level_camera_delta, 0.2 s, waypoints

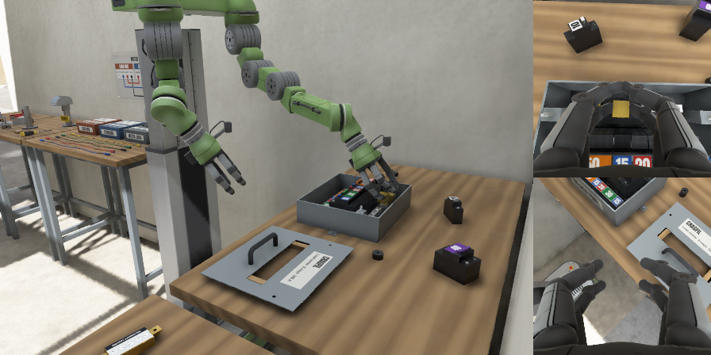R -99 333 960, 55 82 12, 22 0 -98, 51, tips 19 -34 147, 18 34 147, -18 34 147, -18 -34 147. L 329 401 1022, 50 79 -36, -58 0 -82, 0, tips 19 4 145, 18 -4 145, -18 -18 145, -18 16 145. Base. Camera 485, -1 32 95, 100 4 0

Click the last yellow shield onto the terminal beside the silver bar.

R501501499500500500501t500500500i500500500m500500500r500500500 L500501499500500500500t500465473i500548454m500551461r500452463 B500500500
